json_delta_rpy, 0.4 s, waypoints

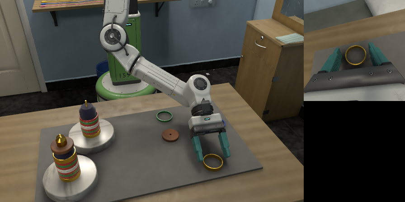R 942 139 43, 85 -2 -53, -2 -100 0, 73. Base. Camera 1478 -162 669, -79 17 -58, 21 98 -1

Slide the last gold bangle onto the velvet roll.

{"arm": {"position": {"x": 2.3, "y": -0.1, "z": -14.3}, "rotation": {"roll": 0.1, "pitch": 0.0, "yaw": 0.0}, "grip": 0.58}}
